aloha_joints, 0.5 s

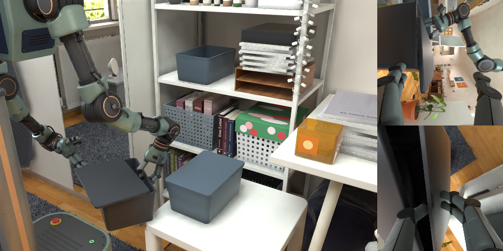R joints 0 15 64 29 -88 23, 293 -307 548, -35 25 -90, 76 -49 -43, 0, tips 0 -9 144, 12 7 145, -12 7 145. L joints -4 -6 36 -96 89 -153, 206 -62 633, -7 -100 4, -9 5 99, 126, tips 0 75 145, 12 -74 147, -12 -74 147. Torso joints 665. Camera -585 -1107 1282, 76 51 -39, 56 -83 -1
[-0.063, -0.111, 0.625, -1.677, 1.555, -2.669, 1.00, 0.000, 0.075, 0.145, 0.012, -0.074, 0.147, -0.012, -0.074, 0.147, 0.005, 0.269, 1.124, 0.504, -1.544, 0.400, 0.00, 0.000, -0.009, 0.144, 0.012, 0.007, 0.145, -0.012, 0.007, 0.145, 0.665]

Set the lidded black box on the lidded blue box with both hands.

[-0.045, -0.108, 0.589, -1.675, 1.553, -2.686, 1.00, 0.000, 0.075, 0.145, 0.012, -0.074, 0.147, -0.012, -0.074, 0.147, 0.006, 0.270, 1.125, 0.509, -1.553, 0.399, 0.00, 0.000, 0.020, 0.124, 0.012, -0.015, 0.133, -0.012, -0.016, 0.132, 0.665]
